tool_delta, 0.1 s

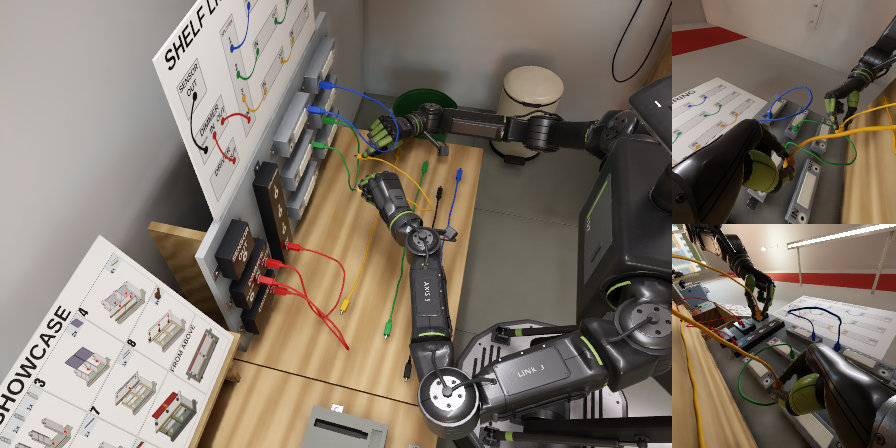R 30 977 943, -84 38 -40, -16 -86 -48, 1, tips 17 36 125, 16 59 126, 7 45 62, -10 43 55, -22 42 50. L 22 889 754, -60 58 56, -4 68 -74, 1, tips 15 -36 124, 16 -58 126, 7 -45 63, -10 -44 55, -22 -42 50. Base. Camera 1066, -4 80 60, 100 5 0

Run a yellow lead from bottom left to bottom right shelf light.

R478504524499497499499t500520492i503480492r500500500l500500500 L485494518505498497499t503481494i503518493m500500499r500501501l500500500 B500500500
